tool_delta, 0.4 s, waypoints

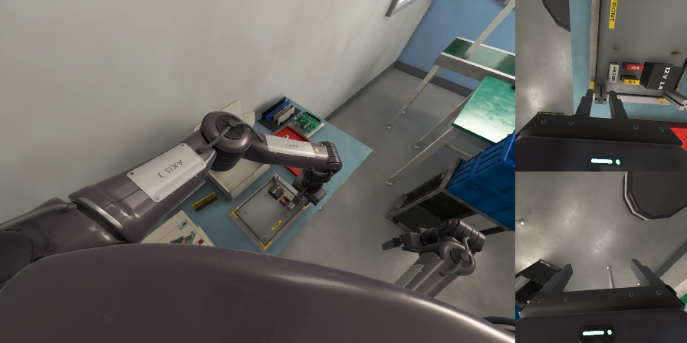R 504 691 109, 0 100 0, -99 0 17, 110. L 179 688 296, 0 100 0, -68 0 73, 30. Base. Head 10 58. Camera 739, 0 85 53, 100 0 0

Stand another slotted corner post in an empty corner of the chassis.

R500500500 L514512421500500500500 B500500500 E500500
